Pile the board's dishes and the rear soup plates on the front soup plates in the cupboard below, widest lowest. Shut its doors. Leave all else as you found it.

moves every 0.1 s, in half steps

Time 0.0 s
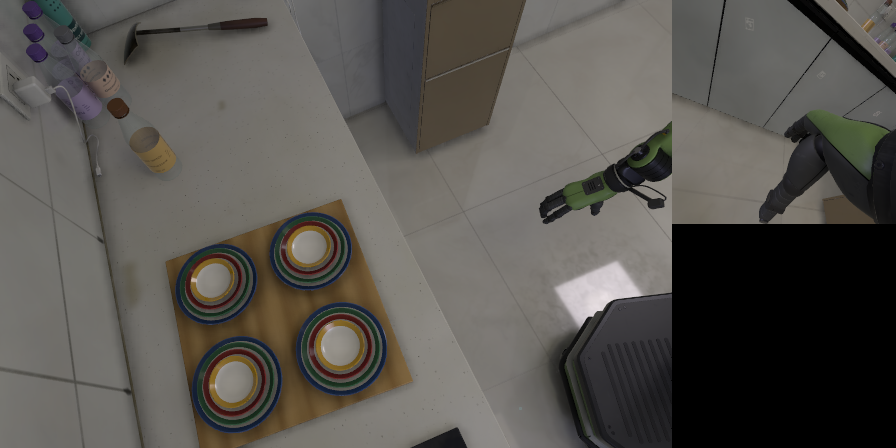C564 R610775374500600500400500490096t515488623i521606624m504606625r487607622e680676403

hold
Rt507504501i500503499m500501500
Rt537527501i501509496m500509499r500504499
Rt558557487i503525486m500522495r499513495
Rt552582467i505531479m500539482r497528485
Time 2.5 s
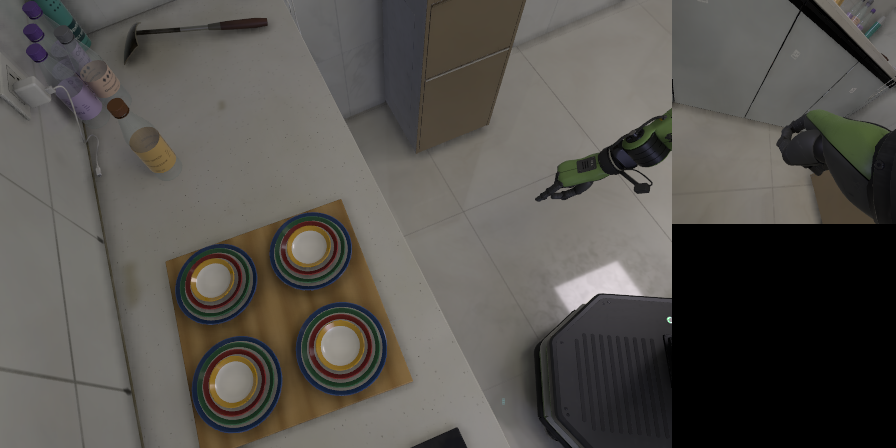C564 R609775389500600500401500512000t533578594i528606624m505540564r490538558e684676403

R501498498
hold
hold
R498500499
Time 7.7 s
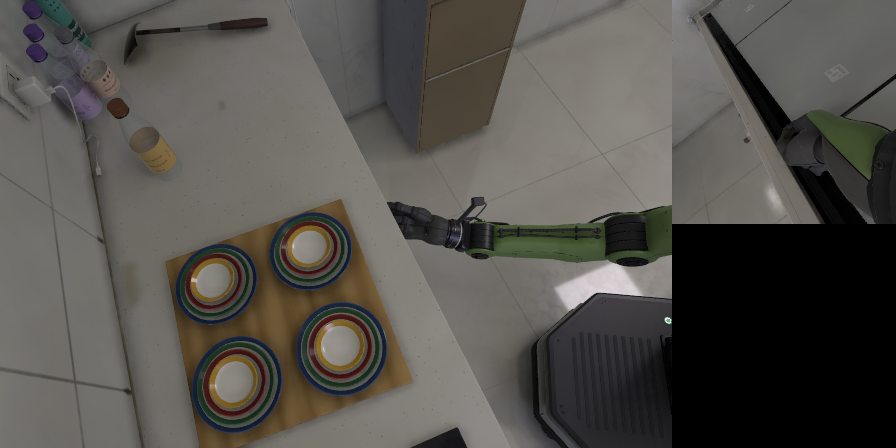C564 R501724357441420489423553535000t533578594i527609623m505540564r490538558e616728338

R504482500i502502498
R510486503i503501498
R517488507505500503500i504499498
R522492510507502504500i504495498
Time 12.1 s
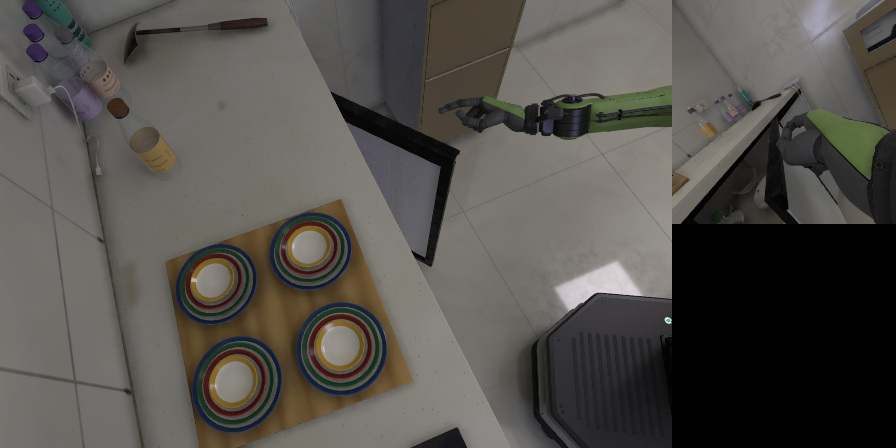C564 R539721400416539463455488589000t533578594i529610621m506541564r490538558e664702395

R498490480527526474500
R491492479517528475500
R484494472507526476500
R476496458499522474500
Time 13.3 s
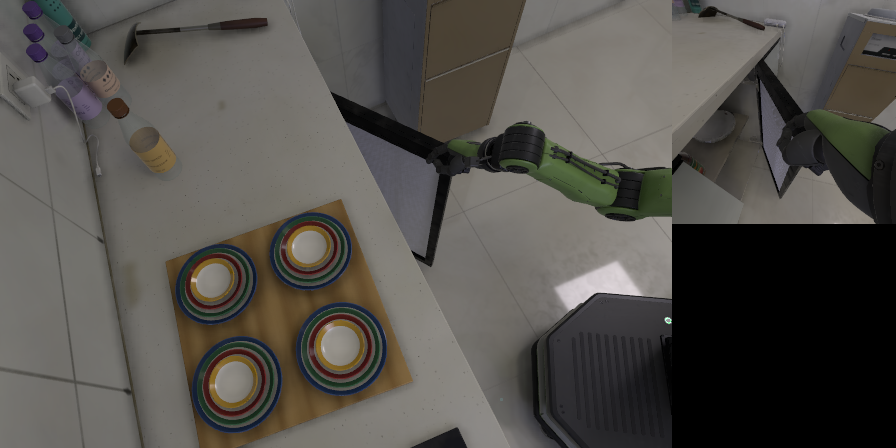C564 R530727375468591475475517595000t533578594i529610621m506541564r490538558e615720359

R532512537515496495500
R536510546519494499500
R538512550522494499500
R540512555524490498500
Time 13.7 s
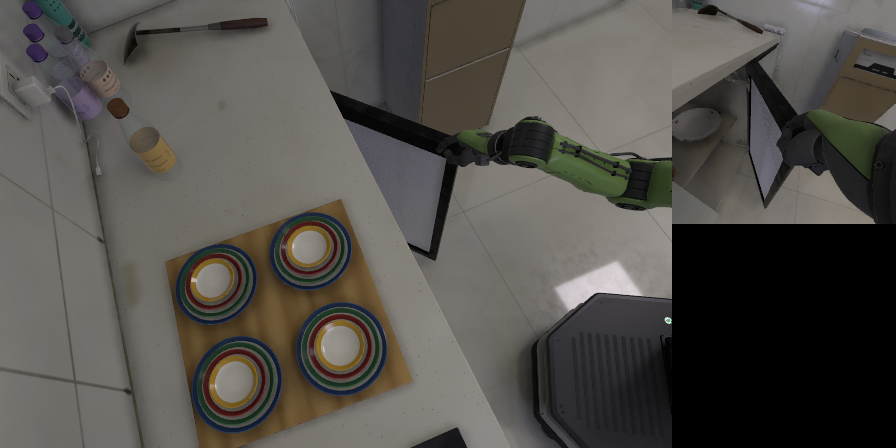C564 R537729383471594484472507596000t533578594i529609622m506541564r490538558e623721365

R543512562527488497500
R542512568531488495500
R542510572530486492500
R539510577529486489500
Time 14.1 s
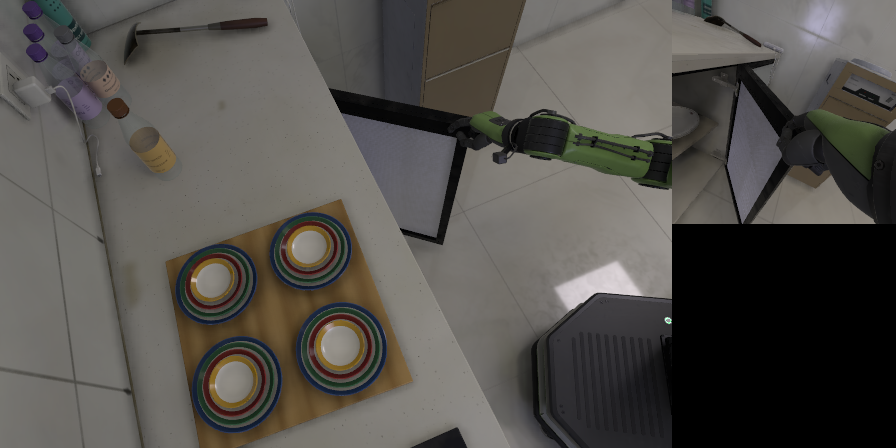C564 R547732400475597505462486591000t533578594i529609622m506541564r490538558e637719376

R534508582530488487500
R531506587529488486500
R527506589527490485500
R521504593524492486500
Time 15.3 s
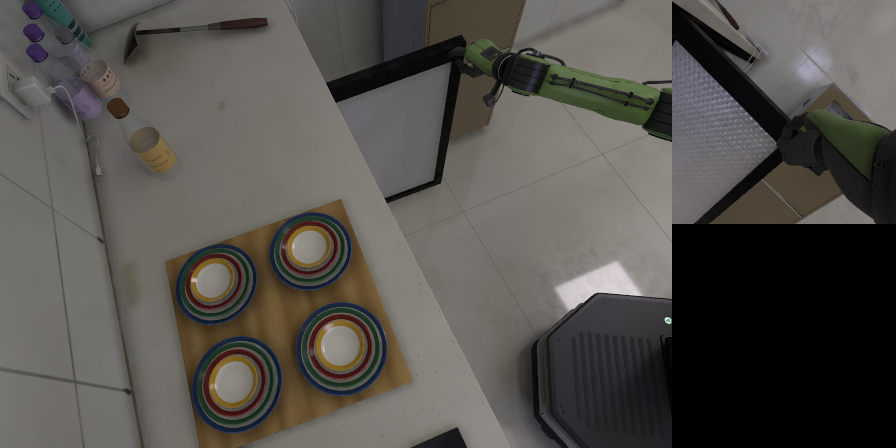C564 R553735458492592537451464579000t533578594i529610621m506541564r490538558e637703392

R483494566492512509500
R482492559488514509500
R479492548485516510500
R475494536481516512500
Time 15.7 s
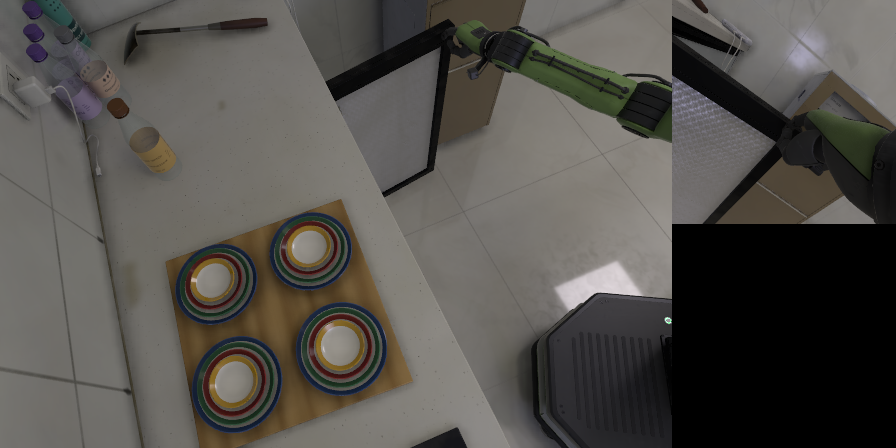C564 R548734471490595530462468587000t533578594i528609621m506541564r490538558e623697392

R473496526479516513500
R484496512486510508500
hold
R503500499500500500500
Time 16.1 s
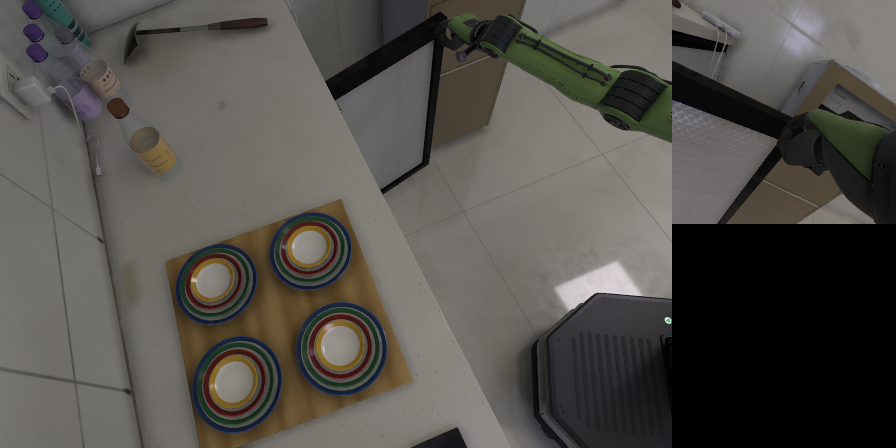C564 R544733474486597521470476592000t533578594i528609621m506541564r490538558e613689391

hold
hold
R519496504515492495500
R534492501529480489500
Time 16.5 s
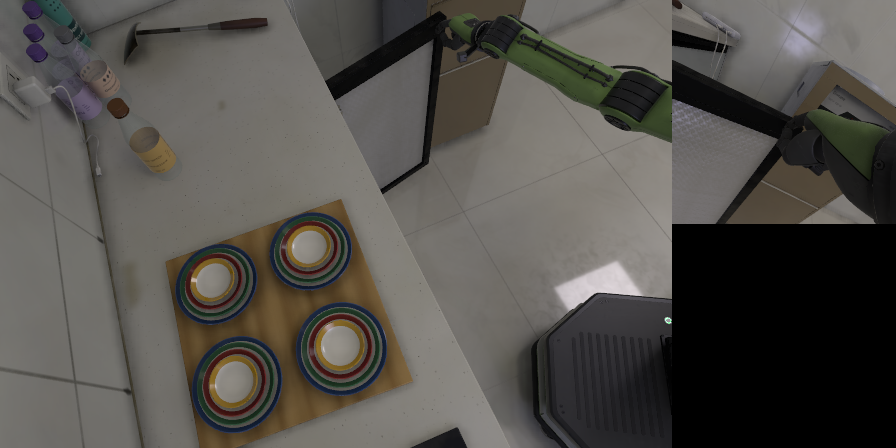C564 R544733474486597522469474592000t533578594i528609621m506541564r490538558e616691391

R527496485537468491500
R505500468538458499500
R479510456532452509500
R461514452524450518500
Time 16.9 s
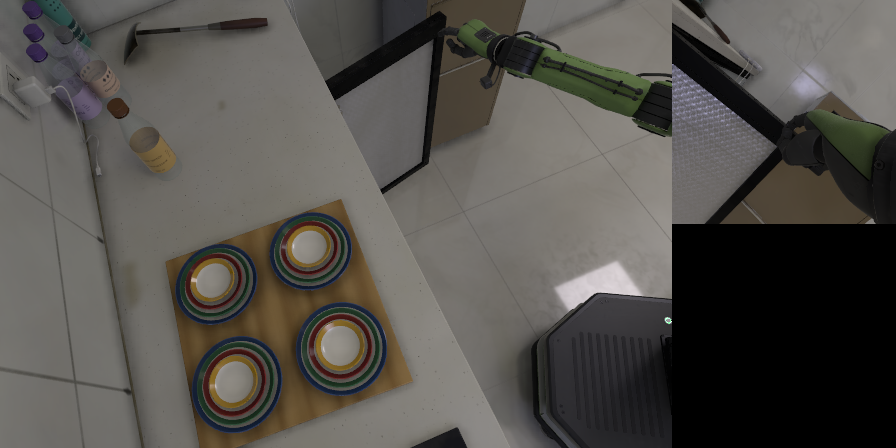C564 R547732470478586545445451567000t533578594i528609621m506541564r490538558e635701393

R455516449517452526500
R460516445514452529500
R470514439511454529500
R480510431510454531500
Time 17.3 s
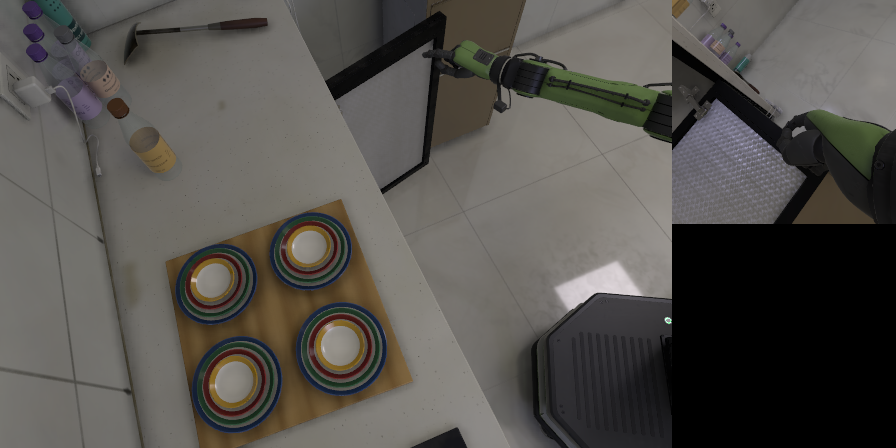C564 R538735459450575543437434542000t533578594i528609621m506541564r490538558e640705392

R491508423510452531500
R503506419508454530500
R513504417506456529500
R522500418505458528500
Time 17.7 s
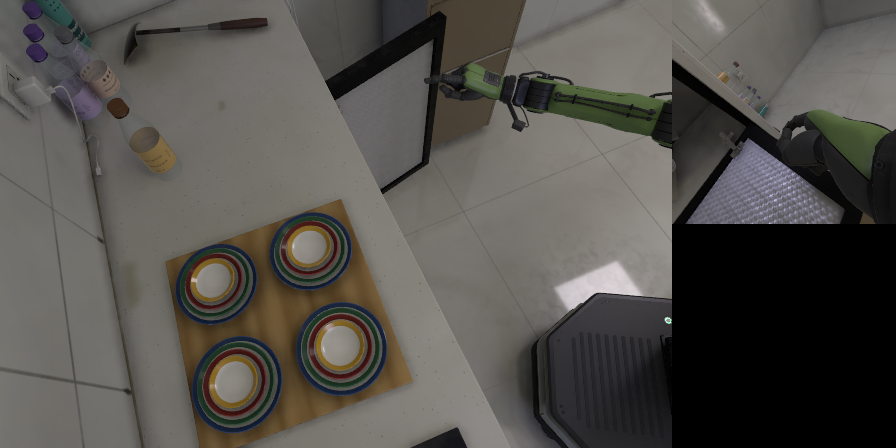C564 R536736440421557522445418514000t533578594i528609621m506541564r490538558e645709389

R525500432502466524500
R523500451502476517500
R513498473501486510500
R506498490
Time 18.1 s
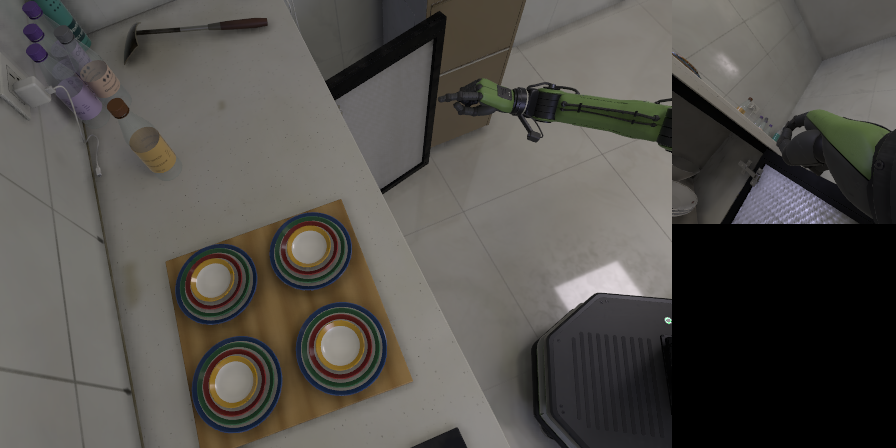C564 R540736429411545507455411503000t533578594i528609621m506541564r490538558e648711388

hold
hold
hold
Rt499493508i499500501m500499504
Rt496472525i498499502m499499523r500500502
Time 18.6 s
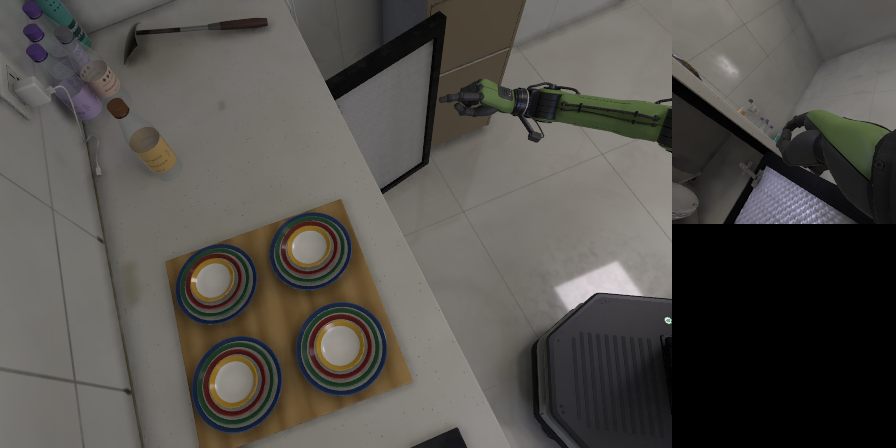C564 R540735428411545506455411503000t533575598i528610622m506540566r490538558e648711388

Rt491443532i496497503m500526553r500501504
Rt487427522i496496502m501559555r500501505
Rt485435506m501559537r500501505
Rt489459496m501541510r500501504
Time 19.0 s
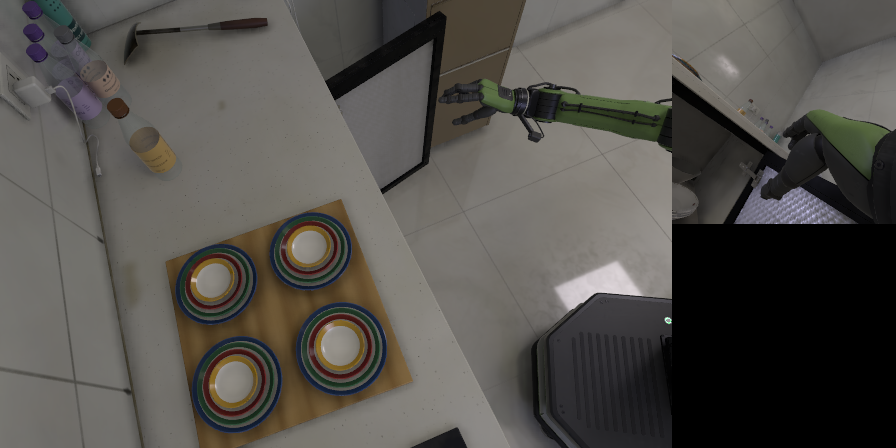C564 R540735429411545506455411503084t519499626i524604625m506593626r490539564e648711388

Rt494481496m500520500r500501503
hold
hold
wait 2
R502502497t500503501i500501500m500499500
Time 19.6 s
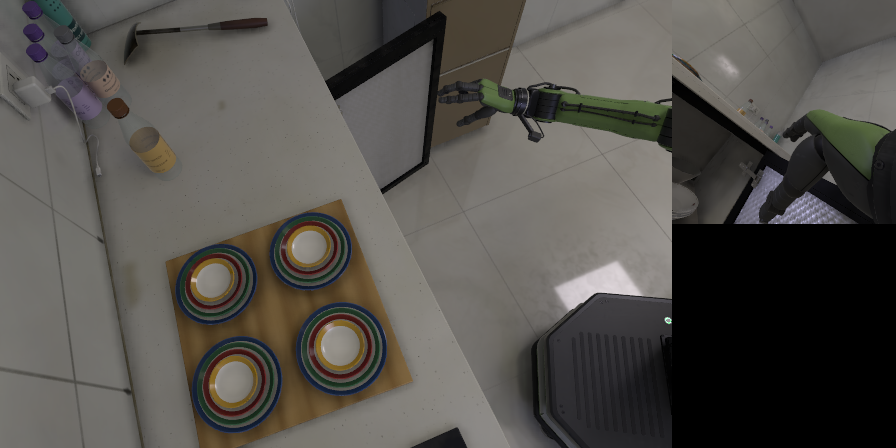C564 R540735429411545506455411503096t515488623i524603625m506606625r490540566e648711388

R510508483500494500500t500514501i500492500m500490500
R523516465500488500500t500516501i500489500m500488500
R533524447500484500500i500489500m500488500
R542532432500480500500t500510500i500489500m500488500
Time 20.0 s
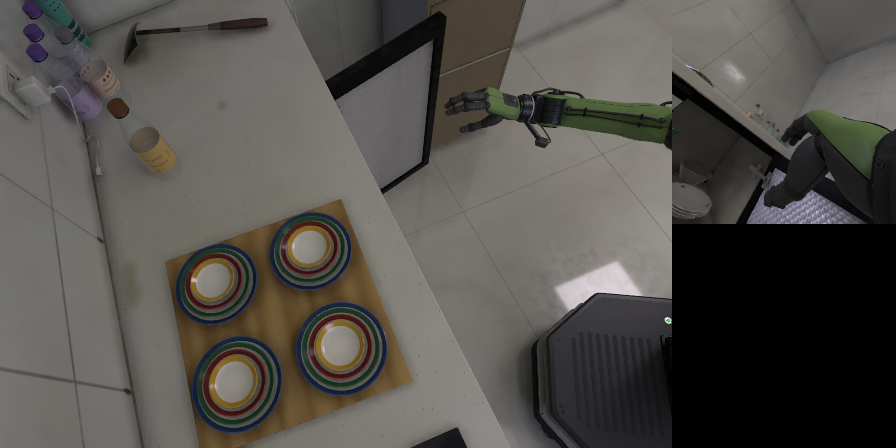C564 R544739422411545499455411499076t515503624i523592625m506595625r490540566e652712387

R548536424500480500500i500490500m500488500
R550538420500480500500t500507500i500496500m500495500
R550538418500482500500t500504500i500496500m500495500
R550540418500484500500t500507500r500500499
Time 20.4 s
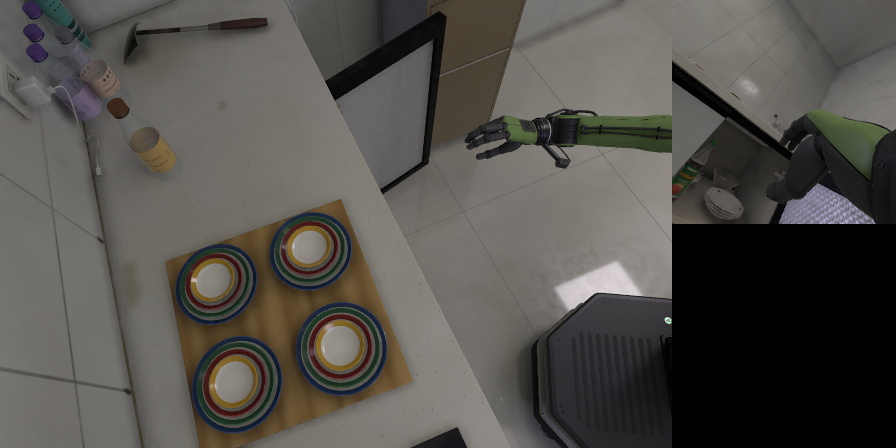C564 R555747404412545487455411493059t515511624i523585626m506585625r490540566e662714384

R550540418500486500500t500501500i500498500r500501500
R551538419498488499500t501507500i500497500m500497500r500500499
R550538418t500498500i501500500m500499500r500500501
R550538418500496500500
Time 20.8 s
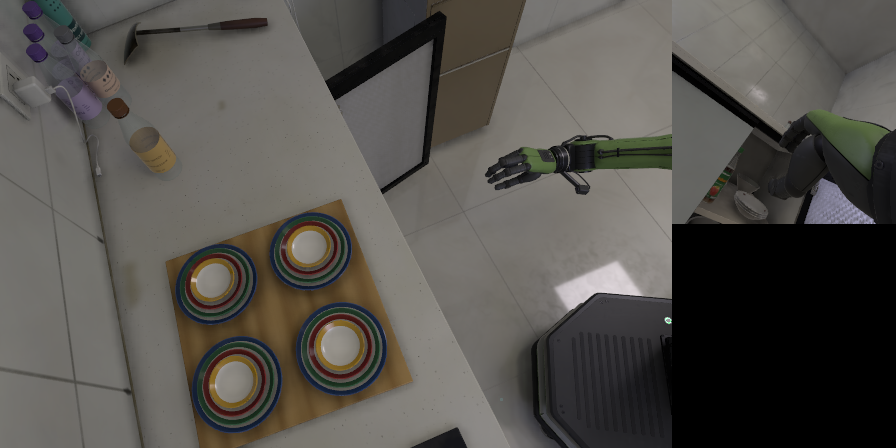C564 R565756386413545480456411490051t515515625i524581626m506582625r490540566e672718377

R550538418i500501500
R550538418501502498500
R550538418501506498500t500499500
R550538418500508500500
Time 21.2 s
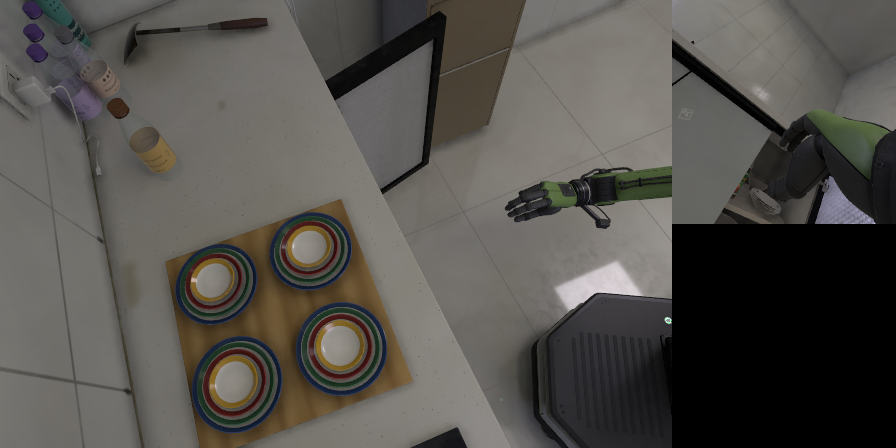C564 R576765368413546483455411491055t515512625i524582626m506582625r490540566e683722366

R550538418500512500500
R551540416500514500500
R549538419498516499500
R546534425498518499500
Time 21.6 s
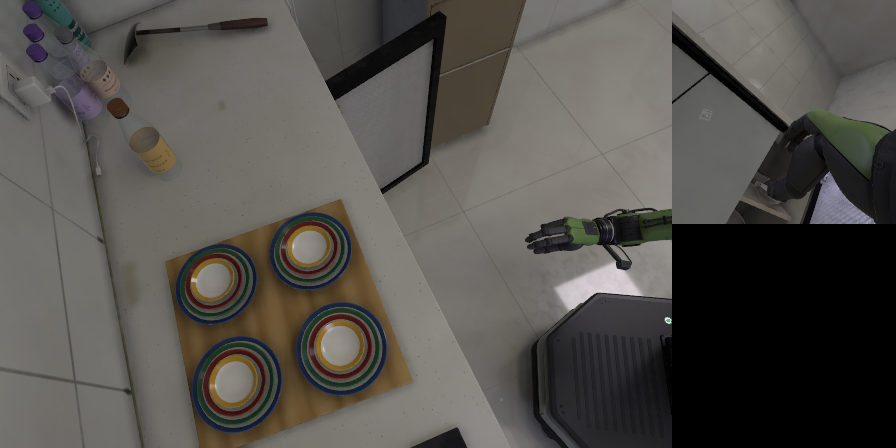C564 R585772353411546491455411495055t515512625i524582626m506582625r490540566e692725347

R536528438500516500500
R527520453500512500500
R515510478
R505504496
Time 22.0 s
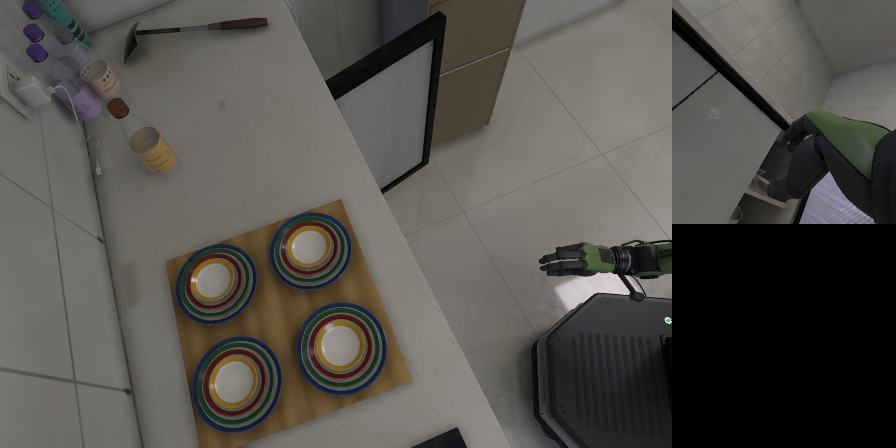C564 R593778341411546501454411501055t515512625i524582626m506582625r490540566e695726335

hold
hold
hold
R500506500e504508500
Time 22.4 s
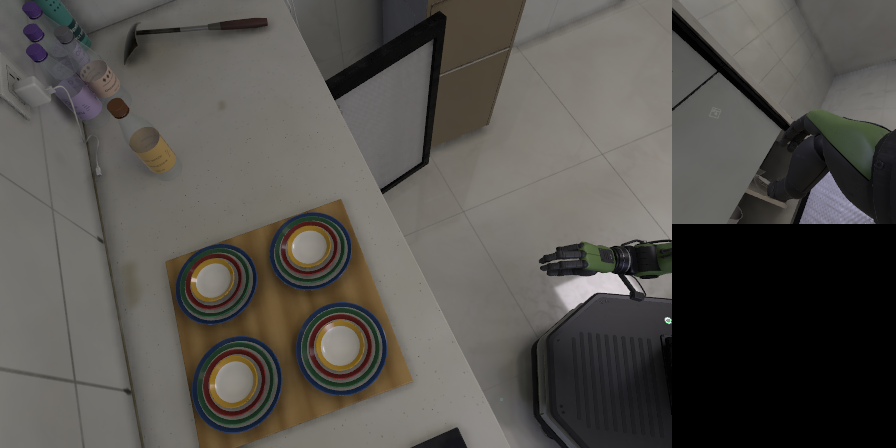C564 R593778341411546501454411501055t515512625i524582626m506582625r490540566e695726335

R500516500e504518500
R500528500e503528499
R500538500e500536500
R498548499e497544498
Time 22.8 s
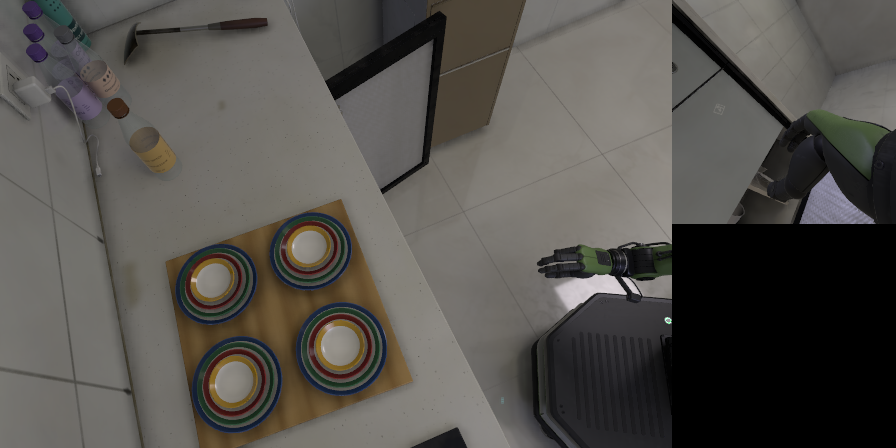C564 R593783341411546501454411501055t515512625i524582626m506582625r490540566e695732335

R498556499e493548496
R501554498e495548497
R501546498e501544498
R501546498e501544498
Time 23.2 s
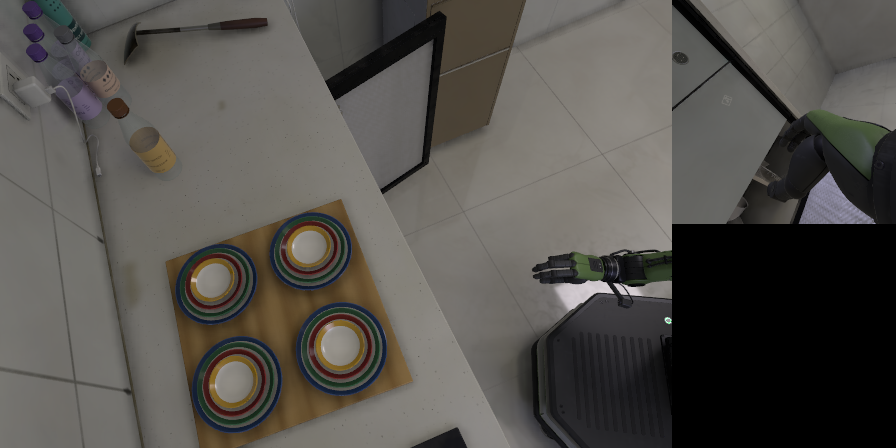C564 R593794341411546501454411501055t515512625i524582626m506582625r490540566e695743335

R498546499e500544500
R498544499e500544500
R498546499e500544500
R501546498e501544498
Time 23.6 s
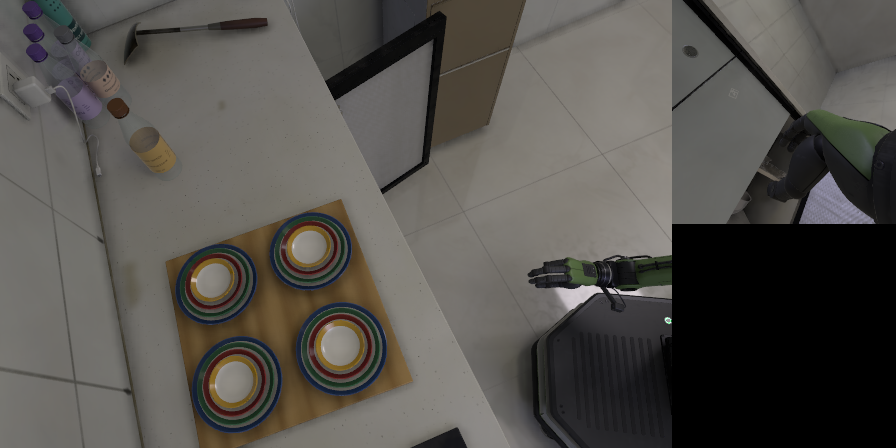C564 R593805341411546501454411501055t515512625i524582626m506582625r490540566e694753335

R501544498e501544498
R501546498e500544500
R500546500e500544500
R498546499e500544500
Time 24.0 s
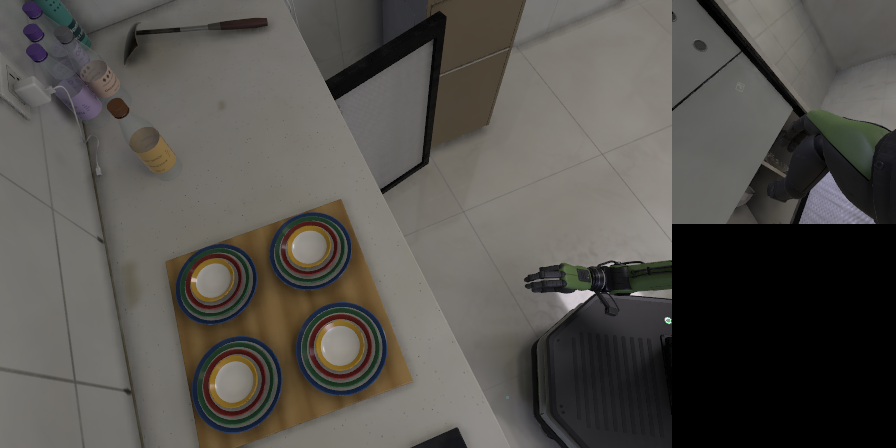C564 R593815341411546501454411501055t515512625i524582626m506582625r490540566e695763335

R498542499e502544501
R500536500e506540501
R500524500e508528502
R500512500
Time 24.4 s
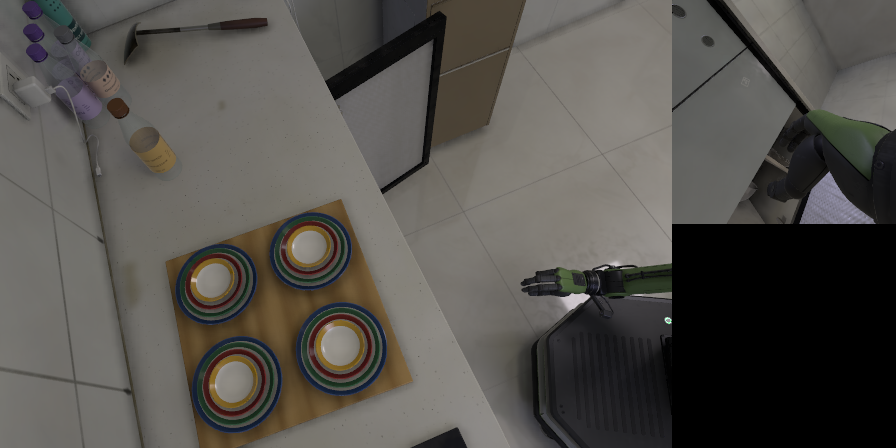C564 R593822341411546501454411501055t515512625i524582626m506582625r490540566e696771335

R500502500
hold
hold
hold
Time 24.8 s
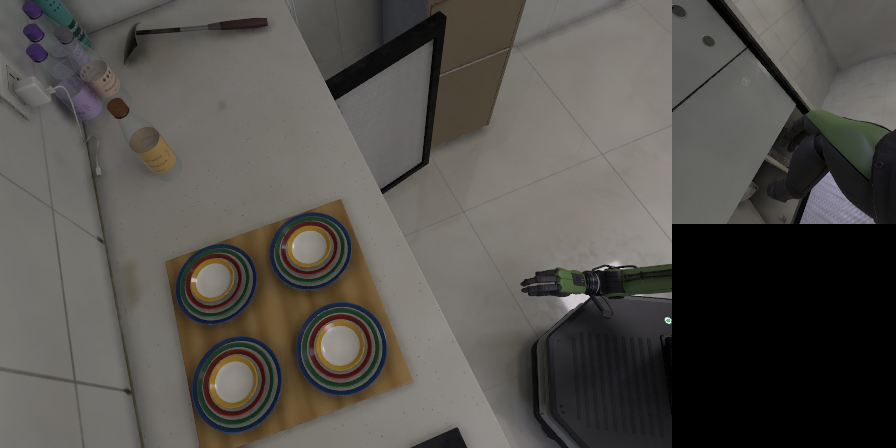C564 R593823341411546501454411501055t515512625i524582626m506582625r490540566e696771335

B501500497
B503500490
B506500481
B510500473
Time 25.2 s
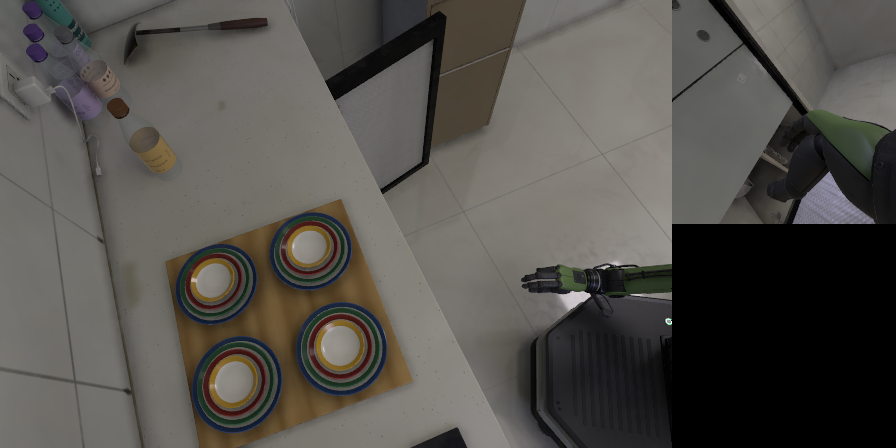C564 R594823344411546504454411502055t515512625i524582626m506582625r490540566e696771334

B513500466
B515500459
B517499452
B520499444
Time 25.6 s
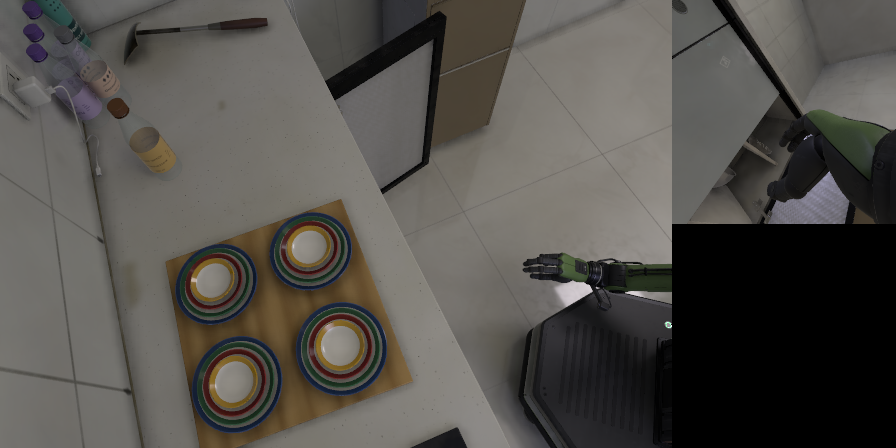C564 R597823356413546518455411509055t515512625i524582626m506582625r490540566e696771331

R500502500 B522499439
B523499434
B524499429
B525498426
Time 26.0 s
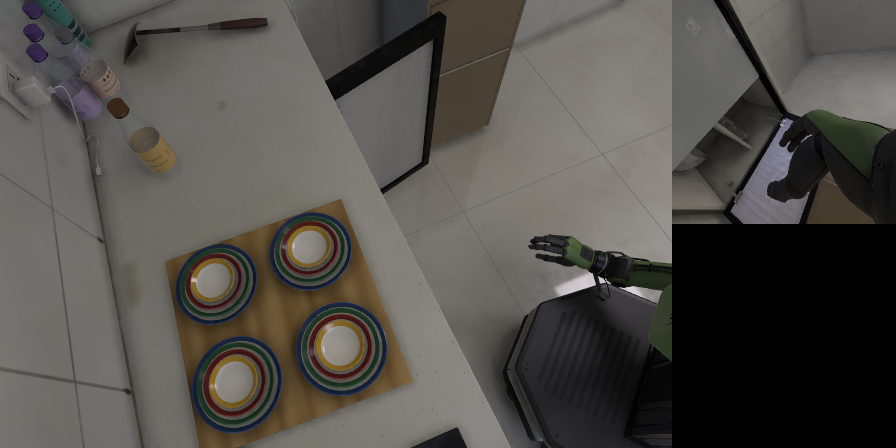C564 R604823372419546536458411519055t515512625i524582626m506582625r490540566e696772326

R501500498501500498500 B526498423
B526498422
R500500500500500500500 B527498422
B526498423
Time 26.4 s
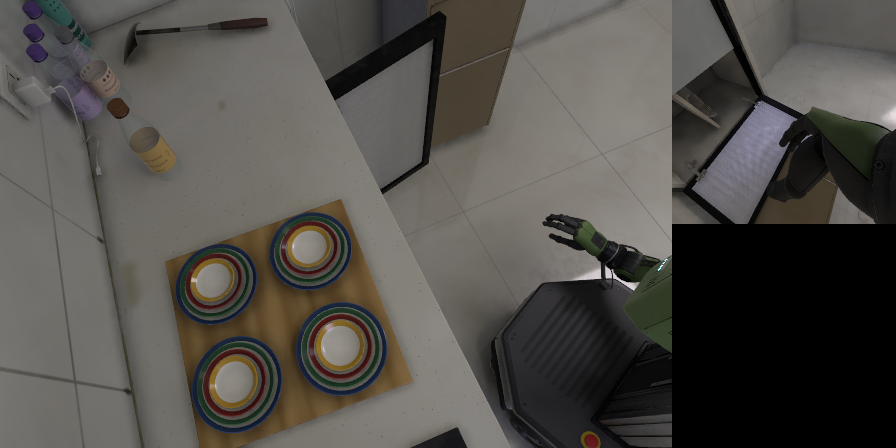C564 R616823387430546555464411528055t515512625i524582626m506582625r490540566e695771321

B526498425
B525498427
B523498431
B521499436
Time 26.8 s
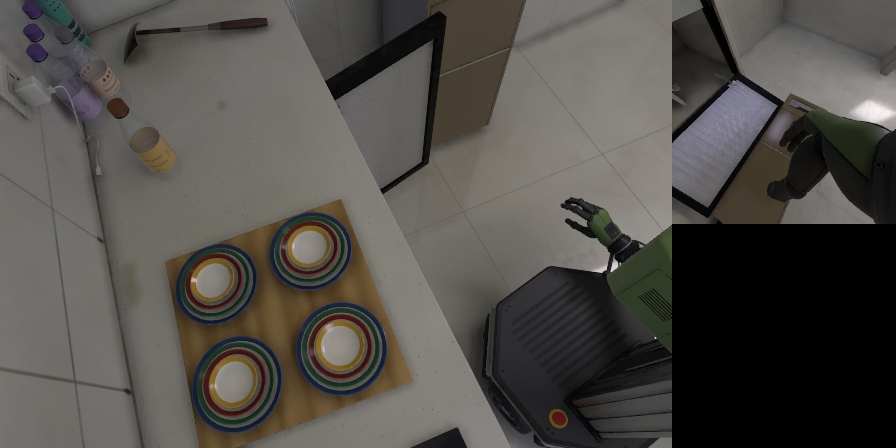C564 R631823398444546569471411536055t515512625i524582626m506582625r490540566e692771316

B520499441
B518499446
B515499452
B512499460
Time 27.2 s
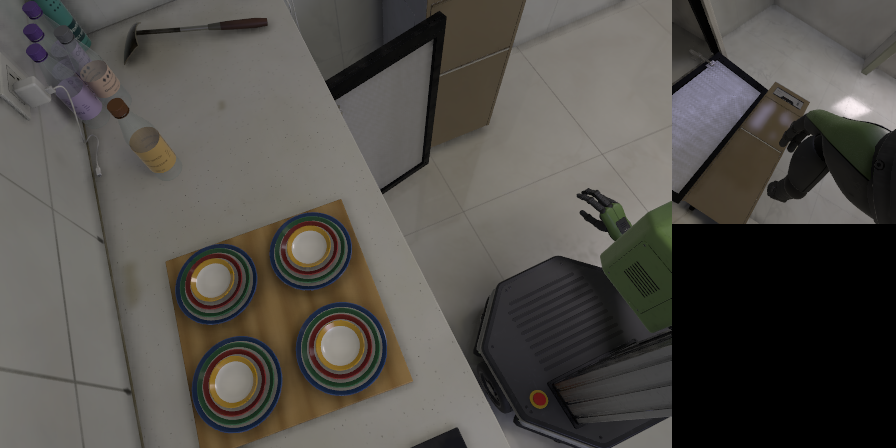C564 R641823404454546576476411540055t515512625i524582626m506582625r490540566e690771313

B510499468
B508499477
B504499485
B502499493
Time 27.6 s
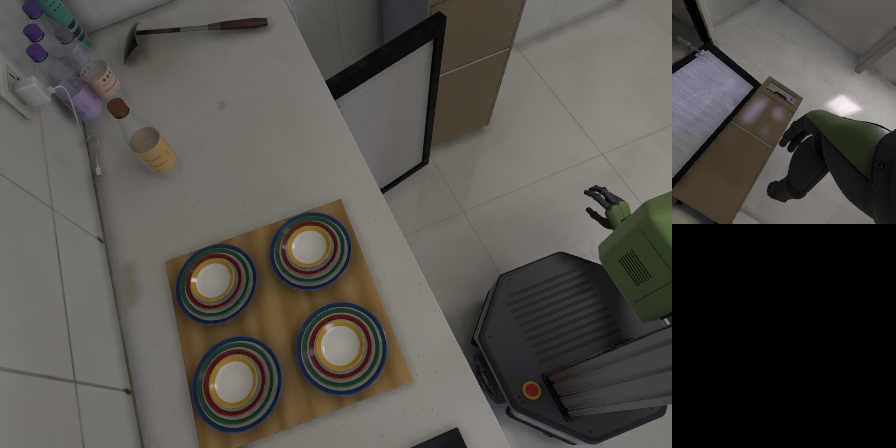C564 R646823406460546579479411541055t515512625i524582626m506582625r490540566e688771312

B506499499
R499500502 B515500505
B525500514
B535500523
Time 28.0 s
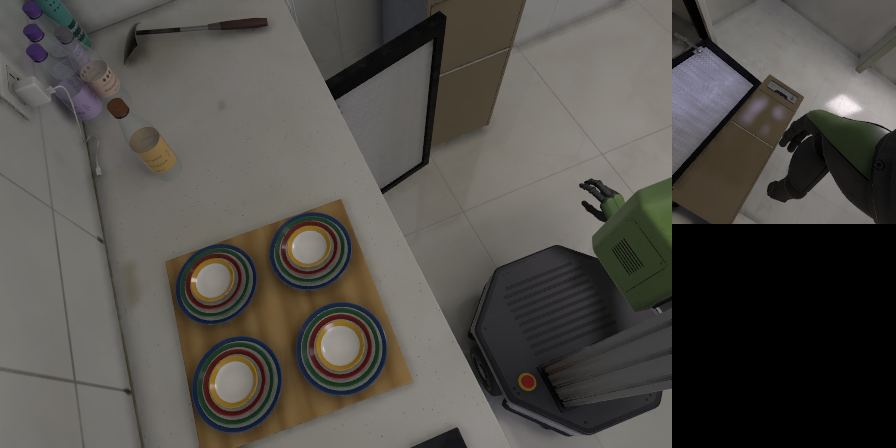C564 R644823412460546579479411541055t515512625i524582626m506582625r490540566e686771318

B544501530
B552502536
B558503538
B563503539
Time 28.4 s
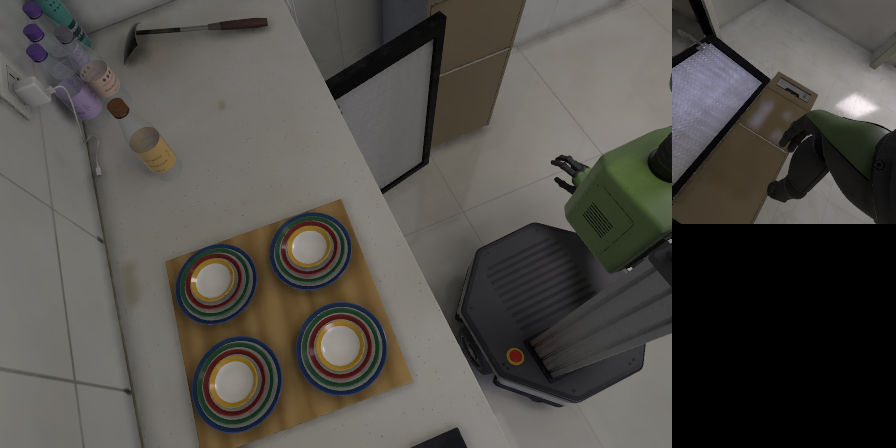C564 R628823433453546576476411539055t515512625i524582626m506582625r490540566e678771343

B566504539
B568504539
B569504537
B567504535
